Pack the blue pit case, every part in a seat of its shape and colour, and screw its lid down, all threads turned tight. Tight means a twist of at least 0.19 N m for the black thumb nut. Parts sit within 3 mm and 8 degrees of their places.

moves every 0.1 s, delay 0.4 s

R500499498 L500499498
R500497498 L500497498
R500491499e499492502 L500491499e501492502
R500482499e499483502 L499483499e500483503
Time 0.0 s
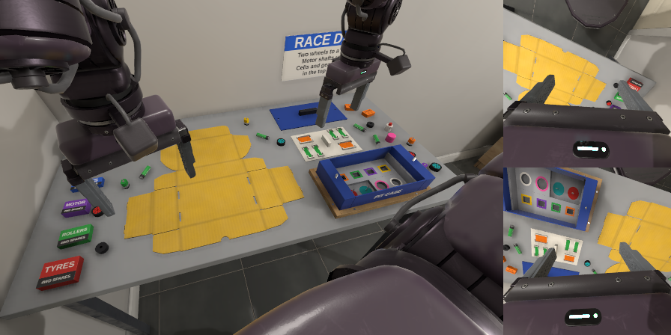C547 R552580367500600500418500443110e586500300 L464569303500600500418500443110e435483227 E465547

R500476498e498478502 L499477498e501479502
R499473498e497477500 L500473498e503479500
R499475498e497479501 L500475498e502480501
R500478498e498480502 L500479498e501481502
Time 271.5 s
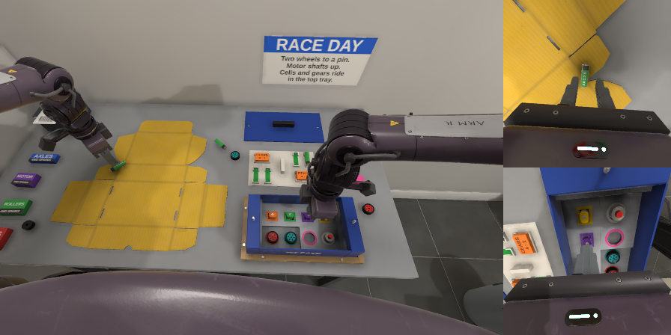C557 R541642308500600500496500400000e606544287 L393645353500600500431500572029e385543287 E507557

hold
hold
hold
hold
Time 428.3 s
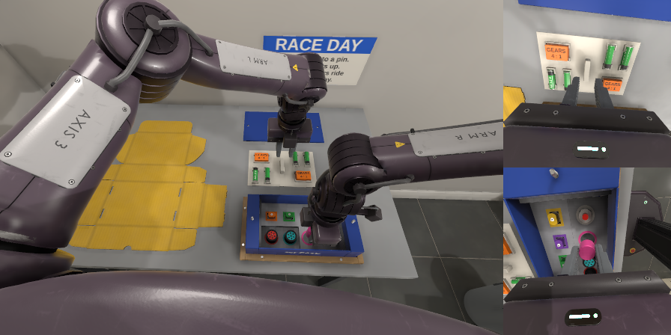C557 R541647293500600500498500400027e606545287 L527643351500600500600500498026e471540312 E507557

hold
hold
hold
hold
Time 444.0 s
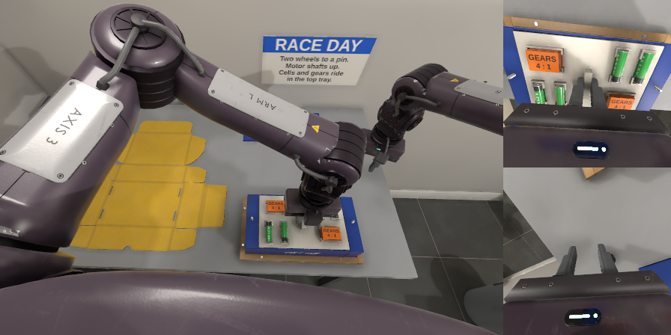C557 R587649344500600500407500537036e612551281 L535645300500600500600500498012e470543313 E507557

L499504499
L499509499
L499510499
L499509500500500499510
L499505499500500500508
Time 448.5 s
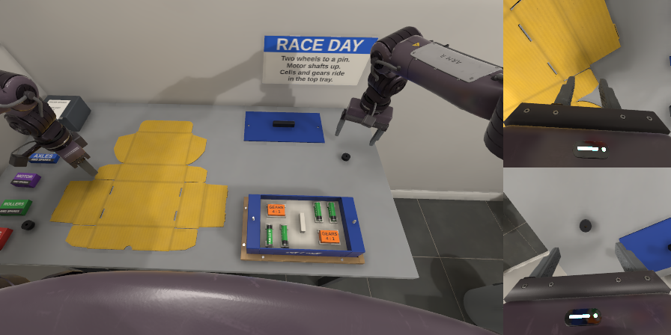C557 R581643370500600499407501538095e588552299 L376650346501600500417501555042e377550278 E507557

hold
hold
hold
R502499497
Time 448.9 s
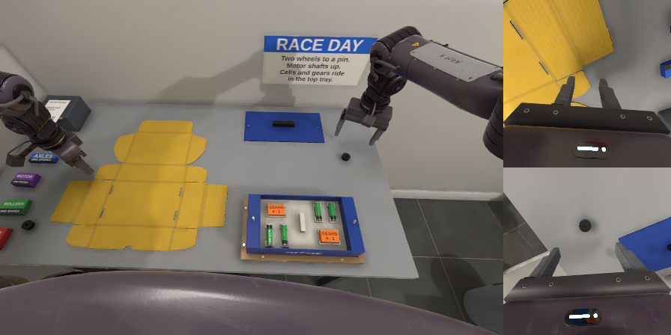C557 R581643370500600500407501538095e588552299 L374651347500600500415500553042e377550279 E507557

L503498498
R502500497
hold
hold
hold
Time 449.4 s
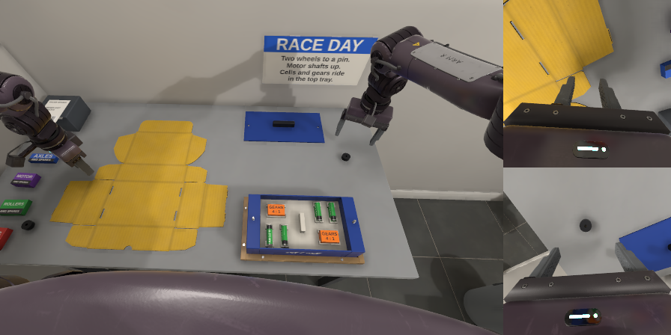C557 R581643370500600500407501538095e588552299 L374651346500600500415500553042e377550278 E507557

B501500503
B503498513
B506496529
B509495546
B511494558
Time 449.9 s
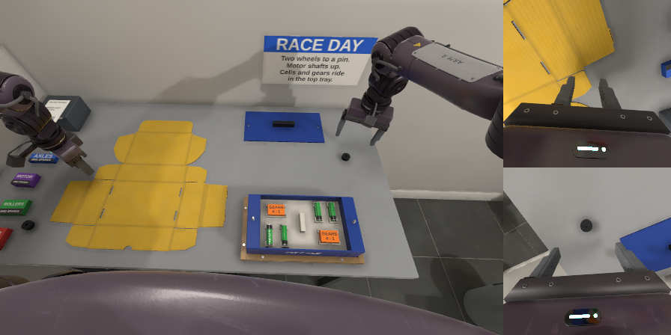C557 R581643370500600500407501538095e588552299 L374650346500600500415500552042e377550278 E507557

B513493564
B514493565
B513494561
B510495552
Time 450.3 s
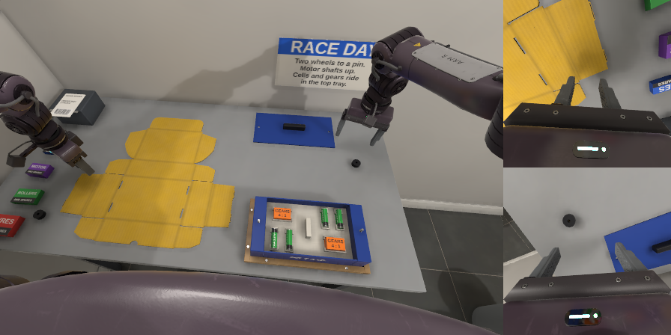C557 R575643375500600500406500534095e583552307 L370650342500600500413500549042e375550272 E507557

B507496539
B504497523
hold
hold
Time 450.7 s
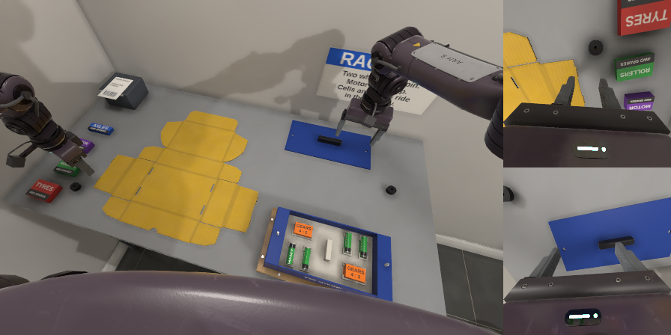C557 R573641381501600499405501531095e585549310 L369648342500600500411500547042e376547275 E507557

hold
hold
hold
R500504498 L501504500
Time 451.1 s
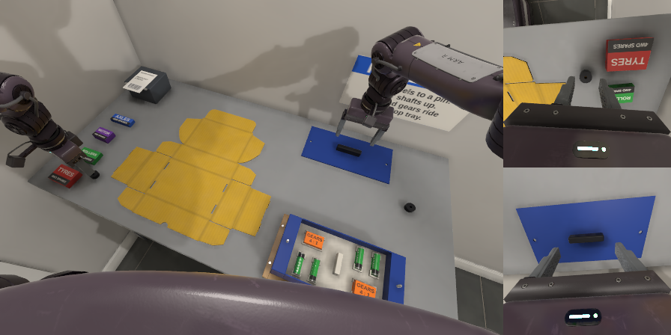C557 R582639367501600499407501538095e589548296 L375646343500600500415500553042e378546275 E507557

R500511498 L502510500
R500521499 L503517499
R500527499 L502521499
R500526499 L501518500
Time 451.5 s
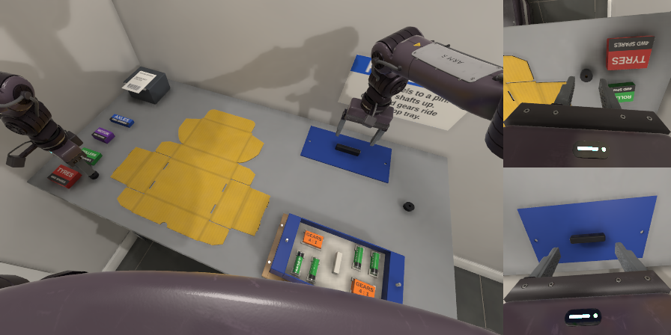C557 R581640368500600500407501537095e588548297 L374647344500600500415500552042e377546276 E507557

R500522498501500500500 L501510500
R501516497 L500503499
R501510497 L501500498
R501504498
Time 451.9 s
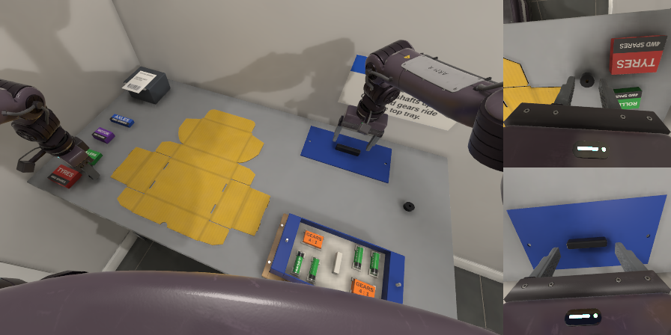C557 R580649368500600499407501537095e584555299 L375655344500600500415500552042e379548279 E507557

hold
hold
R500499497500500500460 L501498499500500500460
R501499497500500500460
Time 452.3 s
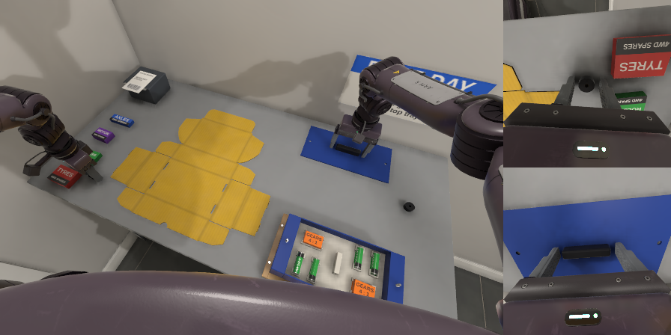C557 R581656368500600500407500537095e582558298 L375657344500600500415500552042e379549279 E507557

R501499497500500501460
R501499497500500501460
R500499497500500500460
R500499498500500500490
R500499498500501500490
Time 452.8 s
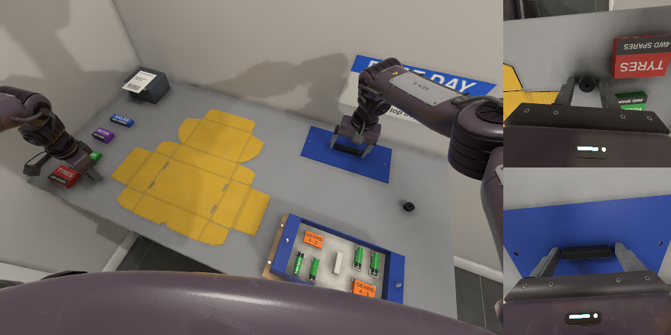C557 R581656368500600500407500537080e583558298 L375657344500600500415500552034e379549279 E507557

R500499497500500500490
hold
hold
hold
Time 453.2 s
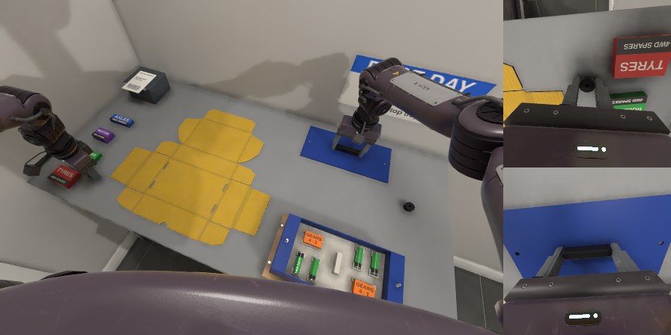C557 R581656368500600500407500537080e582558298 L375657344500600500415500552025e379549279 E507557

hold
R501493497 L500497499
R500487497500498500500 L500496499
R497485494501492500500 L501493498
R493486491500487500500 L501491498
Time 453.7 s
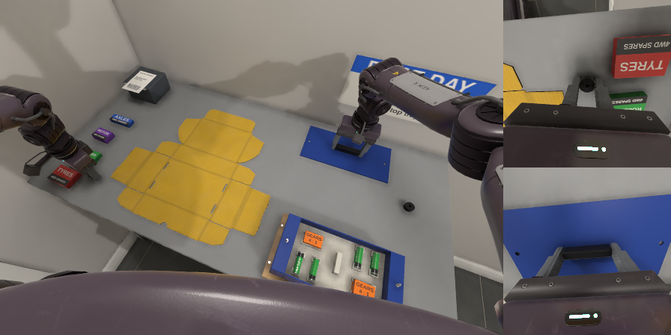C557 R580655368500600500407500537080e583558298 L375657344500600500415500552025e379549279 E507557

R492487489500483500500 L502488499
R491487488500482500500e508486497 L503486499
R490488487500481501500e508485497 L507485498
R489488488500481501500 L512485497
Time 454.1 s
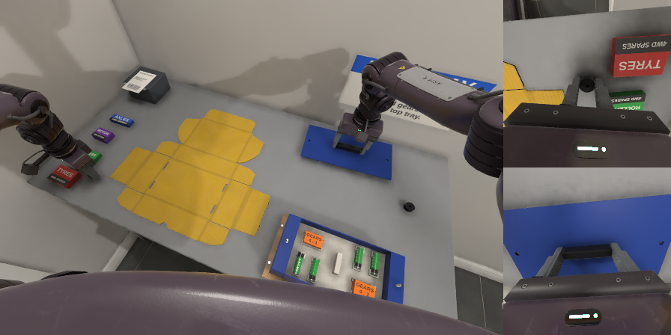C557 R579650366500600500404500527080e587554297 L375654344500600500415500552025e379548278 E507557

R490488488500481500500 L516486497
R490489488500481500500 L519487497
R490489487500482500500 L520490496
R489489487500482500500 L521492497
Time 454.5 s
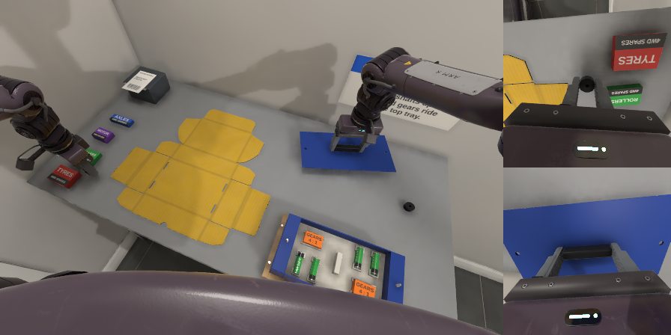C557 R574645362500600500400500498080e593547294 L377649343500600500415500552025e377547276 E507557

R489489488500482500500 L522493497
R490490488499481500500 L522494496
R490490488499481500500 L523495496e503496505
R489490487500482500500 L523496497e503496507
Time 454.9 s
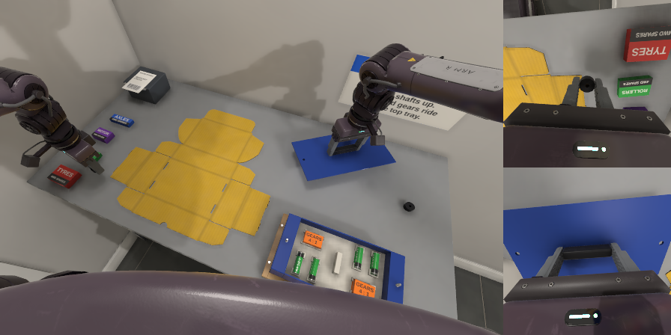C557 R569641357500600501405500470080e596543293 L386644343500600500415500552025e377546275 E507557

R489489487500482500500 L522496497e503499507
R489490487500481501500 L522497496e503499507
R489490488500481501500 L523498496e504498508
R490490488500481500500 L523498496e505498509
